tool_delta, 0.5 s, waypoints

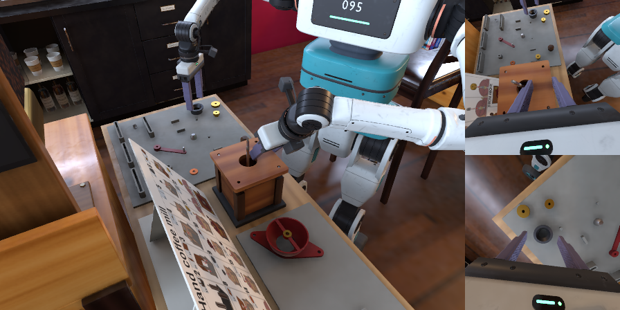R -161 617 1012, -1 100 0, -32 0 -95, 82. L 67 517 598, -27 82 51, 89 1 45, 51. Base. Camera 1455, -2 66 75, 100 3 0

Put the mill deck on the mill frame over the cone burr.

L487500519499501499490 B500500500
